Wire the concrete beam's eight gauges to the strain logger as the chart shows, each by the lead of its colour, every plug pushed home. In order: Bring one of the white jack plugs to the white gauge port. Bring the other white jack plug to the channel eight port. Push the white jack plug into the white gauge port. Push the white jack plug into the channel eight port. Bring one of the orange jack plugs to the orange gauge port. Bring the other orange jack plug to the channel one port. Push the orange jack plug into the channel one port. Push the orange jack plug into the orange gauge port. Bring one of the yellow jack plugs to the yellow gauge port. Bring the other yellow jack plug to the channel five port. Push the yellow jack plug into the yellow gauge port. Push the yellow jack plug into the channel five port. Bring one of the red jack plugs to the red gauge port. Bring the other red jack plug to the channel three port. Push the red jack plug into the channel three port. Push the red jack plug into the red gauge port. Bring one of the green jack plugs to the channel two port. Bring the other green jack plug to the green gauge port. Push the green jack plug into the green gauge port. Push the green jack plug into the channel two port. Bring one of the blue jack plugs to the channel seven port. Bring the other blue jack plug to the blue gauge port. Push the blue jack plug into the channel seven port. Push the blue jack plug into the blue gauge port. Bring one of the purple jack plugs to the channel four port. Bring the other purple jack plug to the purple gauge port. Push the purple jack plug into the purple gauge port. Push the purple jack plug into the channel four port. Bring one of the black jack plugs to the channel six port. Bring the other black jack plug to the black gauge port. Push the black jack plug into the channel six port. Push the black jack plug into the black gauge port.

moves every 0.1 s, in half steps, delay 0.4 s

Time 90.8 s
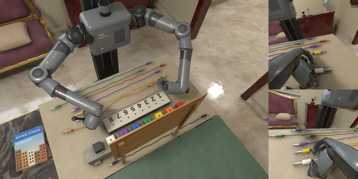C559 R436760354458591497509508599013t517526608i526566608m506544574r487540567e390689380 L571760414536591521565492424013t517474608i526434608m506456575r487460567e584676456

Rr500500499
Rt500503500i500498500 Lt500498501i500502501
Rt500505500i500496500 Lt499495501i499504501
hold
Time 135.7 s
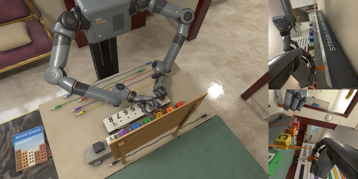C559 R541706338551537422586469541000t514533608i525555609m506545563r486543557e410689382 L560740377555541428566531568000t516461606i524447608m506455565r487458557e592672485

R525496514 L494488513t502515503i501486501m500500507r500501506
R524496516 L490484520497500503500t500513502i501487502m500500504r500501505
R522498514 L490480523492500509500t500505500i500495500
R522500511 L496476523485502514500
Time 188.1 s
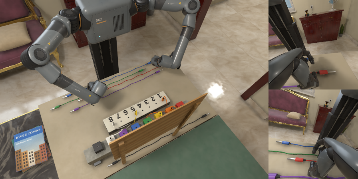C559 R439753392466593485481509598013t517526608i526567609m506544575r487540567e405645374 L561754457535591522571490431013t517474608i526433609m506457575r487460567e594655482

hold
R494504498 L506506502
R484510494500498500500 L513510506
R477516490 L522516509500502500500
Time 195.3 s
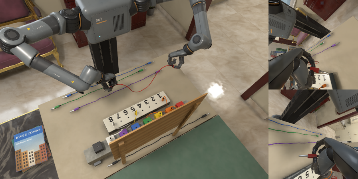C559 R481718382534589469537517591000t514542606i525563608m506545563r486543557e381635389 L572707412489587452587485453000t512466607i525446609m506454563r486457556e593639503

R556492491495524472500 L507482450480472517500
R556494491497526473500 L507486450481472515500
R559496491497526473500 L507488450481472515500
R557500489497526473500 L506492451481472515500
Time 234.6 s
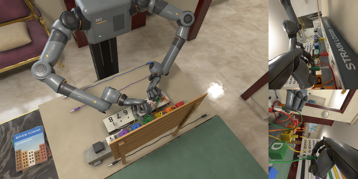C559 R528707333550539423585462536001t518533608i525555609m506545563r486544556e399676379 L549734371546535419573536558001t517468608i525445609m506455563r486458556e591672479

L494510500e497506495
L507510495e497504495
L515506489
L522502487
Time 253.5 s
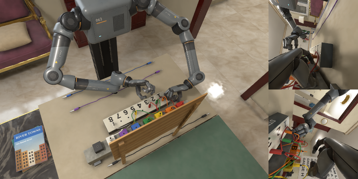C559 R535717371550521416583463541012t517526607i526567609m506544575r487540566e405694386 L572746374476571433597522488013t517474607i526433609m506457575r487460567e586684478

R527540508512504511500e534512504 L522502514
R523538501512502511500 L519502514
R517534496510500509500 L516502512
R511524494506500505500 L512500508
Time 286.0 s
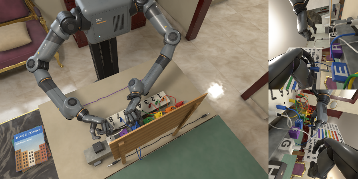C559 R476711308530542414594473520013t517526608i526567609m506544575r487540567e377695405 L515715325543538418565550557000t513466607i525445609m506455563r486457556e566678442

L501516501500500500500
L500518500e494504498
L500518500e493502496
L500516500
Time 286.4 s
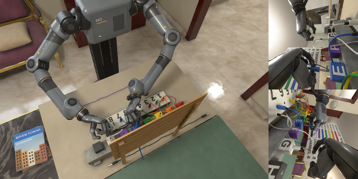C559 R476711308530542414594473520013t517526608i526567609m506544575r487540567e377695405 L515717325543538419565549558000t513466607i525445609m506455563r486457556e566678442

L500518500
L501518501t507486494i499514491
R501500499 L500516500t507484492i499516489
Lt508482491i499518487
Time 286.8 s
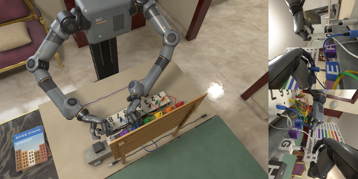C559 R476711308530542414594473520013t517526608i526567609m506544575r487540567e377695405 L515720325543538418565550558000t513466607i525445609m506455563r486457556e565679441

Lt508480489i498519485
Lt509478487i499521483
Lt509477486i498522482
Lt509477487
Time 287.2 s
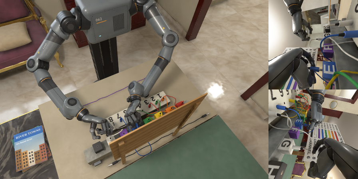C559 R476711308530542414594473520013t517526608i526567609m506544575r487540567e377695405 L515722325544538418565550558000t513466607i525445609m506455563r486457556e564680441

L501508501
hold
hold
hold
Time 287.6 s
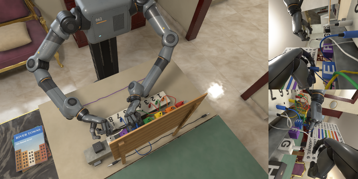C559 R476711308530542414594473520013t517526608i526567609m506544575r487540567e377695405 L515722325543538418565550558000t513465607i525445609m506455563r486457556e564680441

Lt508483491i499518487
Lt503494497i500507496
L501506501t500501500i500499500
Lt500501500
Lt500502500i500499500
L501502499t501502500i500498500
Lt502506501i501493500m500501502r500501502
Lt504506501i501493499m500501506r500502506
Lt504504500i501496499m500502507r500503506
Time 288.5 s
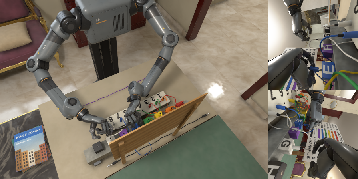C559 R476711308530542414594473520013t517526608i526567609m506544575r487540567e377695405 L515723326543538418565550558001t512466607i525443609m506455563r486457556e564681441

Lt503499500i500499500m500501507r500502506
Lm500500506r500501505
L500498500
L500496500
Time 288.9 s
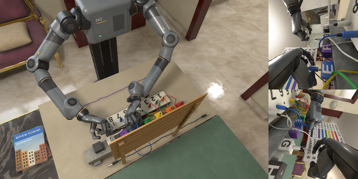C559 R476711308530542414594473520013t517526608i526567609m506544575r487540567e377695405 L515723325543538418565550558010t515472608i525437609m506456567r487459560e564681441

L500492500501502499500m500500501r500500501
L500490500504504496500
L503488500506506490500
L501486499509508487500
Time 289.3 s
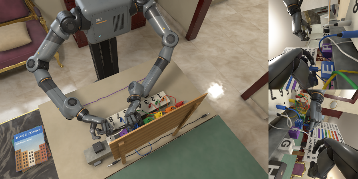C559 R476711308530542414594473520013t517526608i526567609m506544575r487540567e377695405 L515723325543538418565550558008t517471608i525436609m506456574r487460566e564680441

L501484499512508487500
L501484499512510487500t501498500i500503500
L501486499511508488500t500496500i499505500
L503488500508506491500
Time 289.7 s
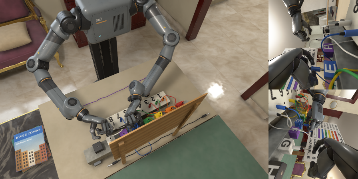C559 R476711308530542414594473520013t517526608i526567609m506544575r487540567e377695405 L516721325543539418569544557008t517471608i525436609m506456574r487460566e566677441

L500492500505504494500t500497500i500505500
Lt500498500i499505500
L500500500t500498500i499505500
Lt500497500i499505500
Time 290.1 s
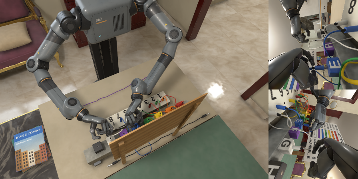C559 R476711308530542414594473520013t517526608i526567609m506544575r487540567e377695405 L516717325542541419576532556003t517468608i525440609m506456574r487460566e568671441

Lt500496500i500505500
L500502500t500501500i500501500
L500506500t501497499i500504498
L500510500t501494497i500506496m500500497r500499498e497500497
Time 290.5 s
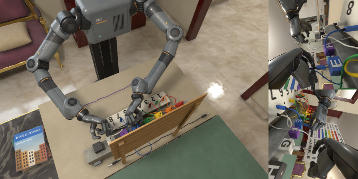C559 R476711308530542414594473520013t517526608i526567609m506544575r487540567e377695405 L516717325541542419578530555000t517466608i525445609m506456574r487460566e568670440

L500516500t501492497i499507496r500500497
L501522501m500500497r500500497
L501528501m500500497r500500497
L501534501m500500497r500500497
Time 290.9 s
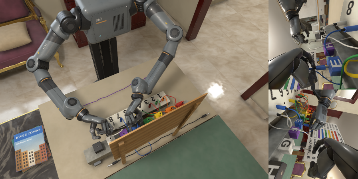C559 R476711308530542414594473520013t517526608i526567609m506544575r487540567e377695405 L516717325541542419578530555000t517465608i524447610m506456574r487460566e568670440

L501532499m500500497r500500497
L503524500
L501522501m500500497r500499497
hold
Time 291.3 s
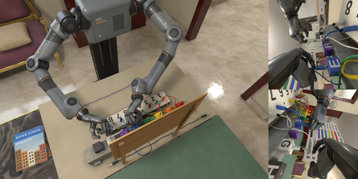C559 R476711308530541414594473520013t517526608i526567609m506544575r487540567e377695405 L516720325541541419578530555000t516463607i524447609m506456570r487460562e567672440

hold
Lm500499498r500499498
hold
R500502497501500501500
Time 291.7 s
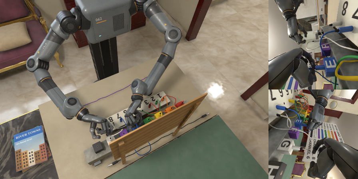C559 R476711308530541414594473520013t517526608i526567609m506544575r487540567e377695405 L516721325541541419578531555000t516463607i524447609m506456567r487459559e566673440

R499502501503498503500 L501518501
R493502507505496507500 L501514501
R488502516508494509500e476464497 L501510501
R482498524511490512500e470454498 L501504501t502495498m500500499r500499500
R479500530512486516500 L501498501t502499498i500503497m500500502r500500502
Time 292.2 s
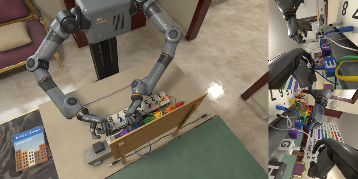C559 R476711309530542414594474520013t517526608i526567609m506544575r487540567e377694405 L516721325541541419578531555000t516463607i524447609m506455564r487458557e566673440

R478502531515484519500 L500494503t502506500i501493499m500501507r500501505
R481504531515482519500 L498490509t501510501i501487500m500500508r500502509
R481506531515482519500 L496488520500502500500t500510501i501487500m500500506r500501508e512482505
R481508531515482519500 L497484537504506498500m500500505r500501505
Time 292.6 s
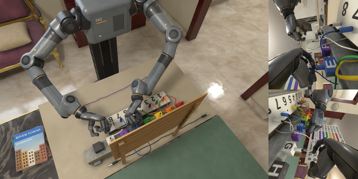C559 R472711313532550419595480525013t517526608i526567609m506544575r487540567e370684404 L516721325541542419578530555000t516463607i524447610m506455564r486458556e567672440

R480508528515482519500 L499480550508512499500i500498500
R482510527515482519500 L502482561514518499500
R483510528515482519500 L511482563518522497500
R482512529512480519500 L515486559520526496500
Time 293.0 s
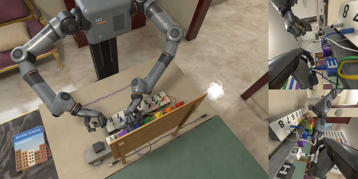C559 R468713319533561428593489534013t517526608i526567609m506544575r487540567e367675403 L515719327541542419578530555009t517472608i526436609m506456572r487460565e569670441

R480512528512480519500 L516492554521528497500
R479512527514482518500 L516496549524530497500
R479512527515480519500 L518500546525530496500
R480514528512480519500 L518502546524530494500
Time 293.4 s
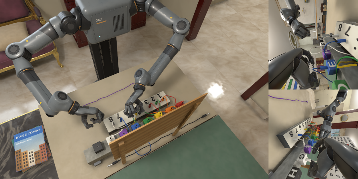C559 R464715326533573440589498546013t517526608i526567609m506544575r487540567e366668401 L515715339531549419585524547013t517474608i526434609m506456575r487460567e578662448

R482514527512480519500 L520504547524530494500
R482514529512480519500 L520506547524530494500
R482516529511480518500 L520506547522530493500
R480518528510480519500 L520506550524528491500
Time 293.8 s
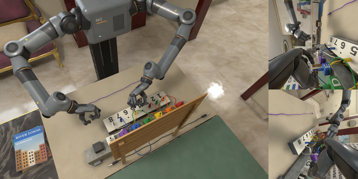C559 R460718333530583453580504560013t517526608i526567609m506544575r487540567e367664399 L518715351516562423594514531013t517474608i526434609m506456575r487460567e585655458

R480516528512478519500 L520508550524528491500
R480516528511478518500 L520510550524530491500
R482518529510480519500 L521512551523530489500
R482518529510480519500 L523512552525528487500
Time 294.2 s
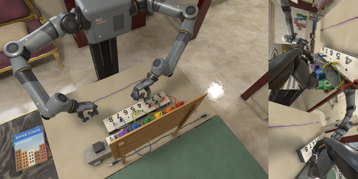C559 R455722340524591465567510573013t517526608i526567609m506544575r487540567e369662397 L522716363502575434600505508013t517474608i526434609m506456575r487460567e589651465

R482520529510478519500 L523514555525528487500
R480520528510478519500 L522516557525526487500
R482520529507478519500 L522516557523526486500
R482522529507478519500 L523518558525526484500
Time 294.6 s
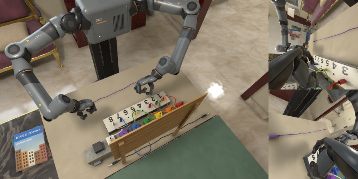C559 R451726346517595474555513583013t517526608i526567609m506544575r487540567e371662395 L526718373496584445599498490013t517474608i526434609m506456575r487460567e589648467

R482522529507480519500 L523520558525524484500
R480522528507480519500 L525522562526524483500
R480524528506478521500 L524524564526524483500
R482524529506478521500 L524526567526522480500
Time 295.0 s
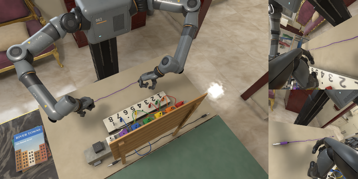C559 R446730353506598482538514592013t517526608i526567609m506544575r487540567e373663393 L530722386495592462595492469013t517474608i526434609m506456575r487460567e589644467

R483524528504478520500 L524530569527520479500
R482528527504478520500 L524534572527518479500
R482528527504480522500 L524536572529516480500
R482528527503480521500 L526540571530512478500
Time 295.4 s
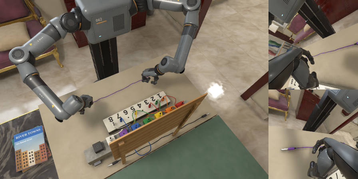C559 R441736360493599487518514597013t517526608i526567609m506544575r487540567e377666390 L536727402502598481585488449013t517474608i526434609m506456575r487460567e588641465

R482530527503480521500 L526546571530510478500
R482536524503480521500 L524552569529508480500
R480540522500482521500 L521558567526506480500
R480542520500484518500 L521560558520502483500
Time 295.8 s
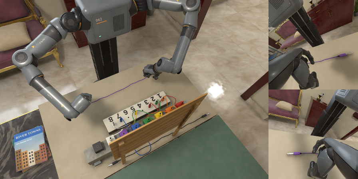C559 R436742366479597487500513599013t517526608i526567609m506544575r487540567e380668388 L542735418516599500576488436013t517474608i526434609m506456575r487460567e586641463

R481538515501486514500 L517554547515500489500
R485532514501490511500 L511542533510500495500
R489522509501494508500 L504528520505500497500
R495512503 L502514510
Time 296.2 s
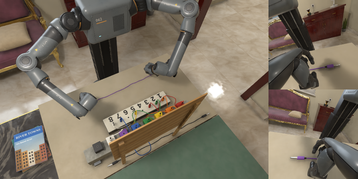C559 R432750371467593484483511598013t517526608i526567609m506544575r487540567e383672387 L548747434531593518570490430013t517474608i526434609m506456575r487460567e585646458

hold
R499500501
hold
R500500500 L500500500
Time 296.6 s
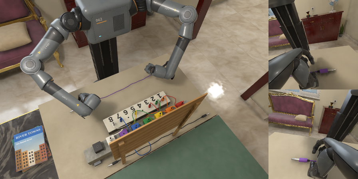C559 R429756373461590482476509597013t517526608i526567609m506544575r487540567e384675387 L550754440535591524570492429013t517474608i526434609m506456575r487460567e584650457

R494504498 L506506502
R487510494500498500500 L513512506
R478518489 L521518513500502500500
R474524487500498500500 L524522516
